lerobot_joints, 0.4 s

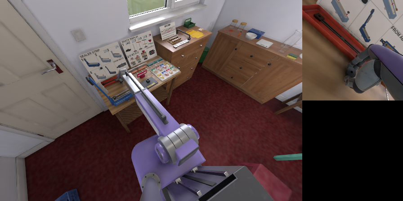R joints -5 78 237 6 -42 -11, 856 104 19, 0 0 -100, 98 22 0, 20, tips 16 31 122, 23 65 123, 6 66 122, -8 31 75, -17 31 66. Torso joints 664. Base. Camera 20 141 831, 49 -23 -84, -43 -90 0
{"j1.pos": -5.3, "j2.pos": 78.5, "j3.pos": 236.6, "j4.pos": 6.5, "j5.pos": -41.8, "j6.pos": -10.7, "grip.pos": 22, "thumb_x.pos": 15.5, "thumb_y.pos": 30.8, "thumb_z.pos": 121.6, "index_x.pos": 23.3, "index_y.pos": 65.3, "index_z.pos": 123.0, "middle_x.pos": 6.3, "middle_y.pos": 66.5, "middle_z.pos": 122.4, "ring_x.pos": -8.1, "ring_y.pos": 30.6, "ring_z.pos": 74.5, "little_x.pos": -16.7, "little_y.pos": 30.9, "little_z.pos": 65.8, "t1.pos": 664.2, "forward.pos": 0.0, "left.pos": 0.0, "turn_left.pos": 0.0}

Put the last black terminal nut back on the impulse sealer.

{"j1.pos": -5.1, "j2.pos": 82.3, "j3.pos": 228.5, "j4.pos": 6.9, "j5.pos": -45.7, "j6.pos": -11.7, "grip.pos": 6, "thumb_x.pos": 15.2, "thumb_y.pos": 35.4, "thumb_z.pos": 119.8, "index_x.pos": 23.3, "index_y.pos": 61.2, "index_z.pos": 122.0, "middle_x.pos": 6.3, "middle_y.pos": 63.3, "middle_z.pos": 121.3, "ring_x.pos": -7.9, "ring_y.pos": 28.9, "ring_z.pos": 68.2, "little_x.pos": -16.1, "little_y.pos": 30.8, "little_z.pos": 60.0, "t1.pos": 664.3, "forward.pos": -0.1, "left.pos": -0.1, "turn_left.pos": 0.0}
